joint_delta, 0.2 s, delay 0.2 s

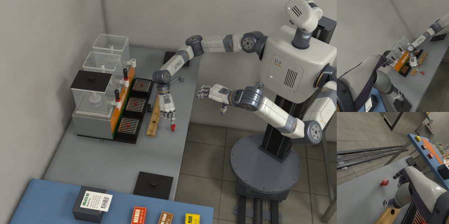R joints 19 64 -20 92 94 -67 -55, 501 -389 85, 2 -1 -100, 50 87 0, 50, tips 15 2 124, 15 91 126, 6 43 74, -10 40 66, -21 39 60. L joints 84 7 -42 69 97 -82 -30, 573 -88 458, 0 -36 -93, 0 93 -36, 96, tips 15 12 123, 21 -106 124, 4 -106 125, -13 -107 122, -28 -104 102. Torso joints 620. Base. Camera 1476 496 1527, -50 -46 -73, -68 73 1

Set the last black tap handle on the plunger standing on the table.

R340580602468558618421494t500504500i500498500m500500499r500500500l500501500 B500500500
